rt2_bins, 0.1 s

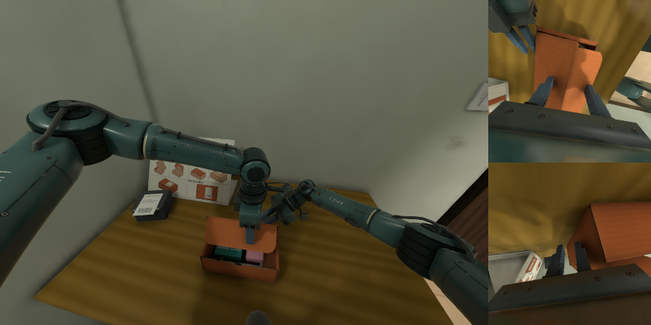R 527 -32 50, -18 74 -64, -97 -23 0, 20. L 405 6 175, 0 0 -100, -100 8 0, 60. Base. Head 4 32. Camera 118 7 568, 85 6 -53, 7 -100 0

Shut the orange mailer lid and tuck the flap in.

0 128 128 128 128 128 128 209 128 128 121 128 128 128 116 128 128 128 128 128
